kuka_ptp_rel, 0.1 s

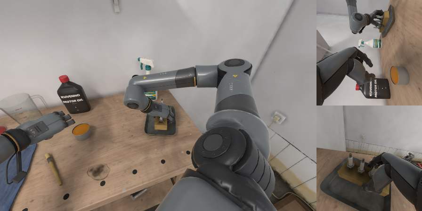R joints 49 90 -59 112 -110 112 0, 407 -422 58, 23 -27 -94, -77 -63 -1, 54, tips 17 13 124, 27 83 125, 6 83 125, -16 83 121. L joints 103 56 -103 101 -144 -8 -160, 591 -68 156, 69 -39 -62, 25 92 -30, 11, tips 16 -27 124, 25 -65 125, 6 -44 75, -13 -40 66. Torso joints 642. Camera 107 -64 526, 51 -57 -65, -75 -67 0

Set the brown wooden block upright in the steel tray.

R: PTP_REL {A1 -0.11, A2 -0.10, A3 -0.08, A4 -0.04, A5 -0.11, A6 -0.13, A7 0.08}
R: GRIP(39.0)
L: GRIP(10.8)
